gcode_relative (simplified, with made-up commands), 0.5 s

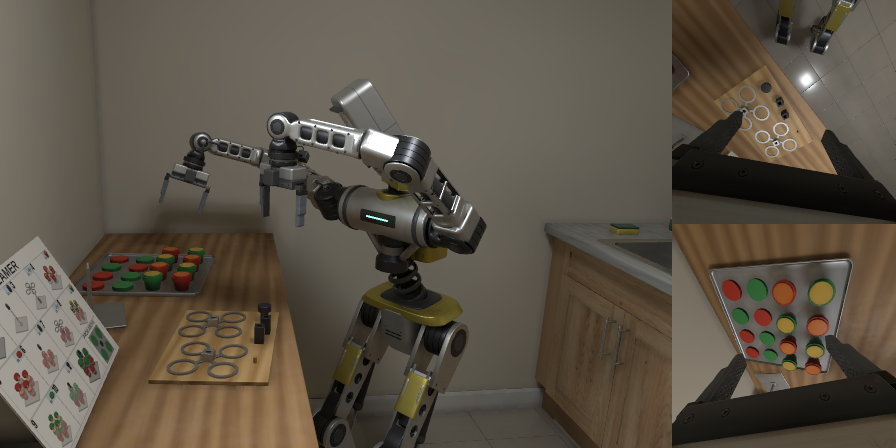R 304 -638 204, 36 -1 -93, -78 54 -31, 110. L 400 -54 294, 0 0 -100, 0 100 0, 110. Base. Camera 1274 923 607, -71 -66 -24, -68 73 4

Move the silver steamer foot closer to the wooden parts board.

T1 G91 G1 X66.3 Y32.7 Z1.3 A-16.0 B-3.3 C30.3 S110.0
